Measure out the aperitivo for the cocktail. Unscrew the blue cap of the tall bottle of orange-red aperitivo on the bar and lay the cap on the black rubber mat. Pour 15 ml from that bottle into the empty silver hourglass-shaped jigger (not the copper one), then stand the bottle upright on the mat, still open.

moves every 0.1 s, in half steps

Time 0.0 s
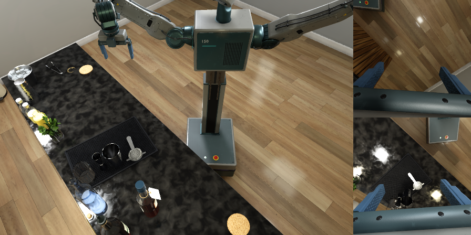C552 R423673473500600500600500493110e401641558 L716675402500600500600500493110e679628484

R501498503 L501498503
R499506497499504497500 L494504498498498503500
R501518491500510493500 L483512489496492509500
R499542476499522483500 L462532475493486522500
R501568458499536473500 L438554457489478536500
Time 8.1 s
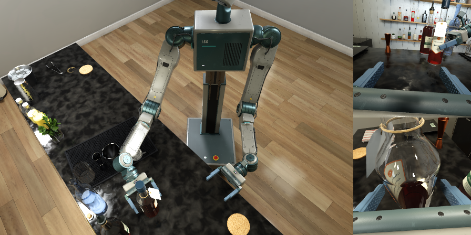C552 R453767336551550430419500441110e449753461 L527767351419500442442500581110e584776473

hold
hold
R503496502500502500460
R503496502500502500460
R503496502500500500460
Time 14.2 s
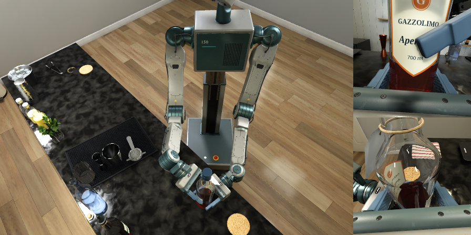C552 R516752340570550449441500419076e483756454 L508767338419500442442500581076e576762459

hold
L501494506
hold
R502492504
hold
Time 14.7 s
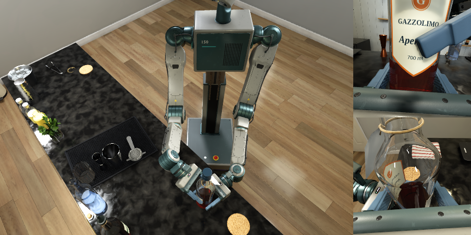C552 R516752340570550449441500419076e483756454 L508767338419500442442500581076e576762459

hold
R502496504498500499534
hold
hold
R502494504
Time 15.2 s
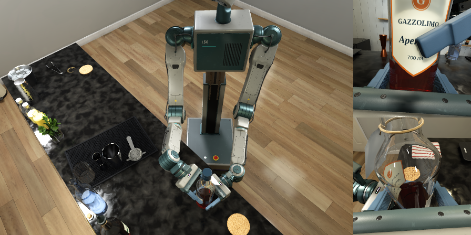C552 R516752340570550449441500419082e483756454 L508767338419500442442500581076e576762459

hold
hold
L502488504
hold
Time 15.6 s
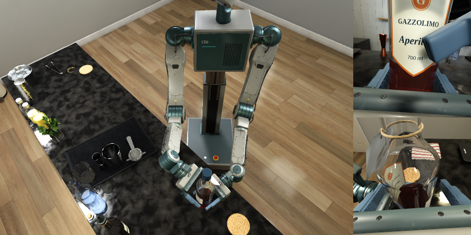C552 R516752340570550449441500419110e483756454 L508767339419500442442500581076e576762459

hold
hold
R499494509
R491488513
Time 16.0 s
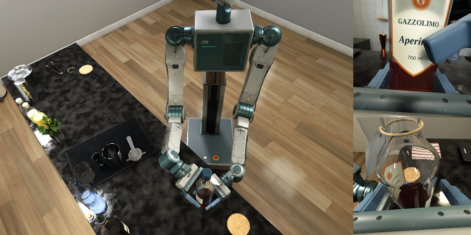C552 R516752340570550449441500419110e483756454 L508767339419500442442500581076e576762459

R477478523 L502492504498500499500
R460464539 L501492506493500496500
R443452554500502500500 L501492506488500492500
R430442571502506501500 L501492506478500486500
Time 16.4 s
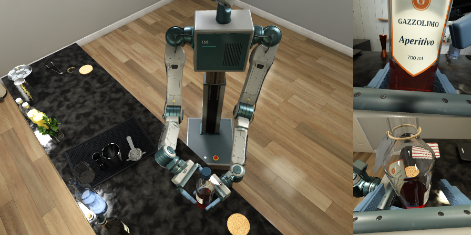C552 R511748345570550448440500420110e479758456 L508767338419500442442503581076e576762459

R423438588501510503500 L501492506470500480500
R420438603502514504500 L501492506462500475500
R423438614502518504500 L501492506457500471500
R427440622504520505500 L504492505455500470500
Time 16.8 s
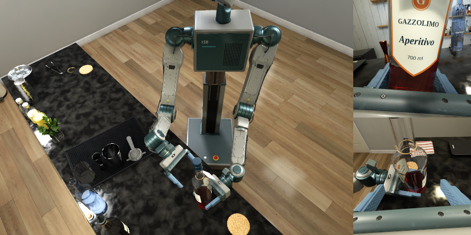C552 R498739358565551444435500424110e469763463 L508767339419500442444525579076e576762459

R429442626503522507500 L504492505454500468500
R430442629504524508500 L504492505454500468500
R435444625504524508500 L502492504453500467500
R442446617503522507500 L502492504453500469500
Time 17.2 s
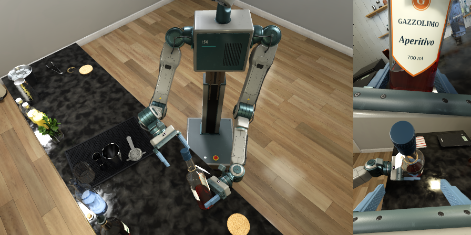C552 R486731377556555438426499433110e454767473 L508767339419500442452554569076e576762459

R451454600504518505500 L502492504455500470500
R463464578502514504500 L502492504458500473500
R477476554 L503492502465500477500
R489484531501506503500 L503492502473500482500
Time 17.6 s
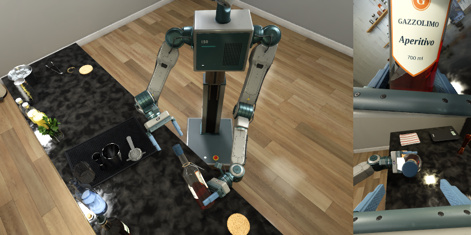C552 R479725390549557434420498440110e441765481 L508767339418500442463576553076e576762459

L505492503483500489500
R502494508
R503496507500500500500
hold
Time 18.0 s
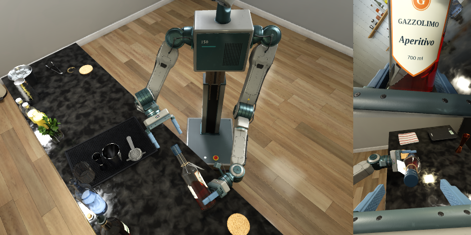C552 R478724392547557433420497441110e440765482 L508767338418500442467582546076e576762459

hold
hold
hold
R508500498501500498460
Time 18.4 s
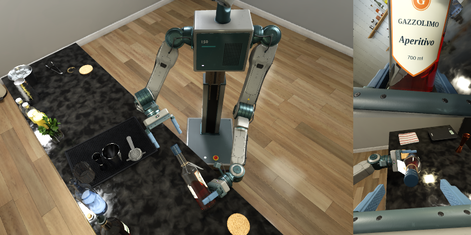C552 R478724392548557433420498441110e440765482 L508767339418500442467582546076e576762459

R514506490501502498460
R523516479503506495460 L502492504
R530524469504508493500
R534532463505510492500
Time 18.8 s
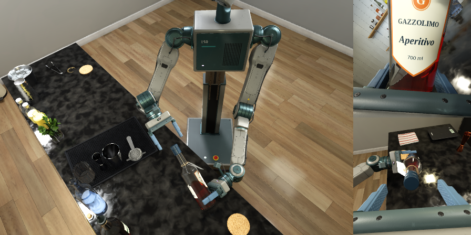C552 R480727389548557433418500442089e445767480 L508767339418500442467582546076e576762459

R535534461505510492477
R531528468505508492500
R524520478504506493500
R517510489
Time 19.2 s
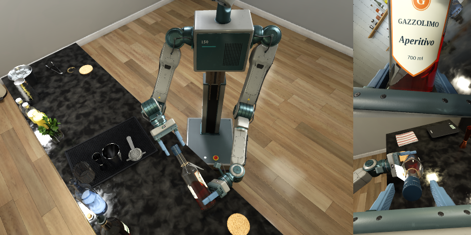C552 R485732383547557433416506446070e455770478 L508767338418500442467582546076e576762459

R509502497
hold
hold
hold
